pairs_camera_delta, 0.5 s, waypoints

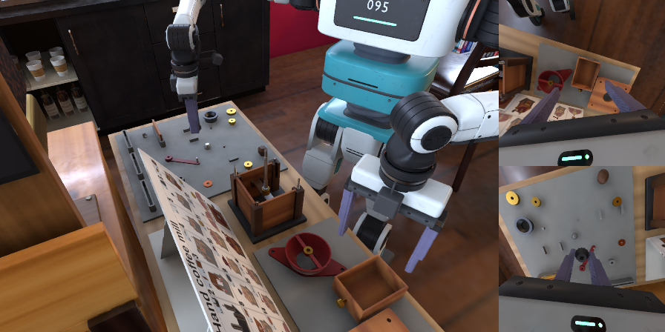R -161 -121 979, 2 74 67, 9 66 -74, 33. L 224 139 584, 3 75 66, 78 40 -48, 113. Base. Camera 1455, -3 -75 -66

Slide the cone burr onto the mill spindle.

R: position x=+113 y=+25 z=-161 rotation rx=-0.3 ry=-9.5 rz=-8.6 grip=-33 | L: position x=+0 y=+0 z=+0 | base forward=+0 left=+0 turn_left=+0.0
